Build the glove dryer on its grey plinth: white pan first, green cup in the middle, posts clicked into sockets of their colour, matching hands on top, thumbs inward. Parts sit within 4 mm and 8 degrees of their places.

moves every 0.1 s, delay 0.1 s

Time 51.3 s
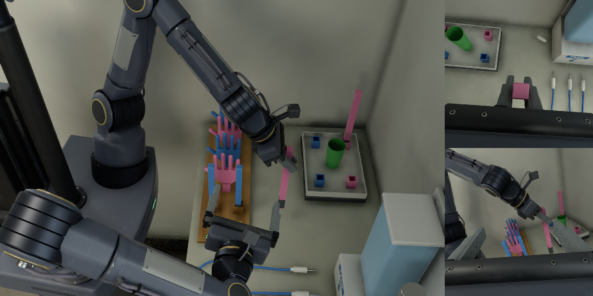C547 R512688394519507598596521480110e437640344 L546720440557582496493500400015e462630486

L551500523
L550499525
L549497527
L547496528
L546497530
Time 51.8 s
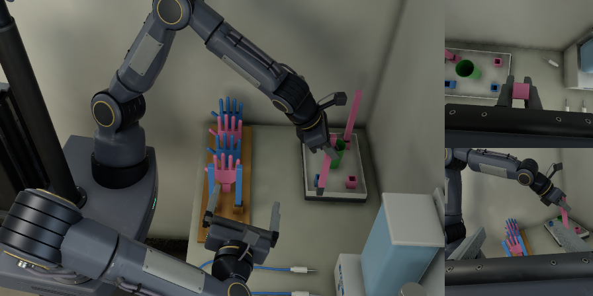C547 R512688394519507598596521480110e436640344 L574721452557582496493500400015e478638487

L545498531
L539501528
L529505521
L517506514
L507503506
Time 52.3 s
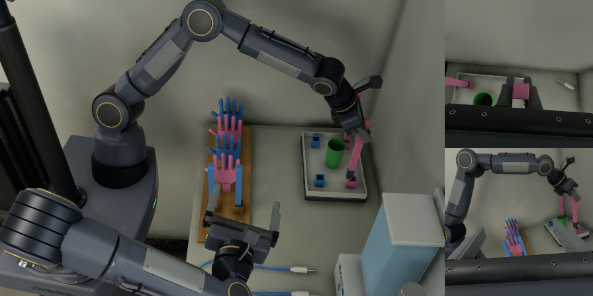C547 R512688394519507598596521480110e436640344 L596721466557582496493500400015e491649492

hold
hold
hold
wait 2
L498498500
hold
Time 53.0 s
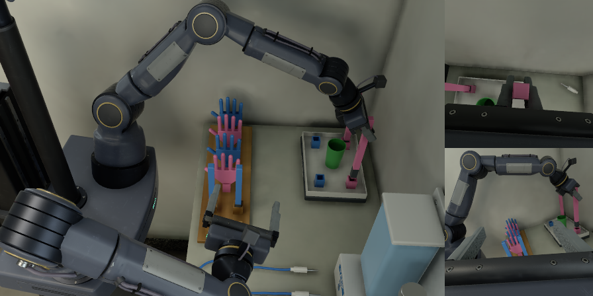C547 R512688394519507598596521480110e436640344 L598722467557582496493500400015e492650492

hold
hold
L499504500
L499509500
L499512501
L499510501
